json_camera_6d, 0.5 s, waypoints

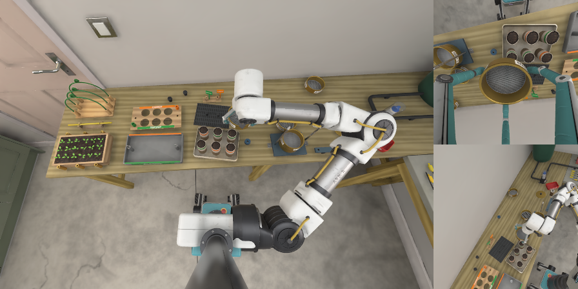R 104 -123 784, 6 13 99, -80 -58 12, 110, tips 0 -61 199, 53 30 199, -54 31 199. Base. Camera 960, 0 -36 -93
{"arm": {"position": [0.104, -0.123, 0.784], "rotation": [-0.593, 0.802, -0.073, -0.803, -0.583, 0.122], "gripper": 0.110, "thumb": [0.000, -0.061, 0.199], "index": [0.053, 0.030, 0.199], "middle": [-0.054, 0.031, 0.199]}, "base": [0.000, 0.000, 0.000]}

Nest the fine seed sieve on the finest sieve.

{"arm": {"position": [0.100, -0.124, 0.783], "rotation": [-0.593, 0.802, -0.072, -0.803, -0.582, 0.124], "gripper": 0.095, "thumb": [0.000, -0.048, 0.199], "index": [0.036, 0.020, 0.199], "middle": [-0.036, 0.021, 0.199]}, "base": [-0.010, -0.049, 0.037]}
